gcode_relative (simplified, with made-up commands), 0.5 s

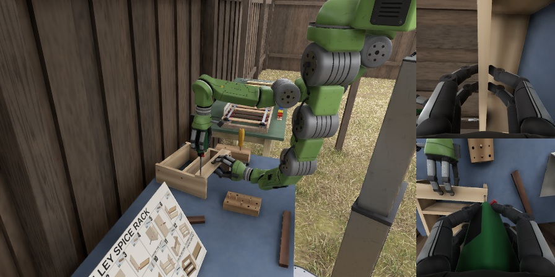R 516 211 254, 2 3 -100, -33 94 2, 18, tips 20 -16 145, 18 18 145, -18 18 146, -18 -18 145. L 539 80 104, 98 22 1, 1 0 -100, 8, tips 18 8 145, 18 -15 147, -18 -15 146, -18 8 144. Base. Camera -171 979 790, 58 -69 -43, -75 -66 3

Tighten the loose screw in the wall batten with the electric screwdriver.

T1 G91 G1 X-0.2 Y0.0 Z-3.6 A0.0 B0.0 C0.0 S2.3
T2 G91 G1 X0.0 Y0.0 Z0.0 A0.0 B0.0 C0.0 S0.0
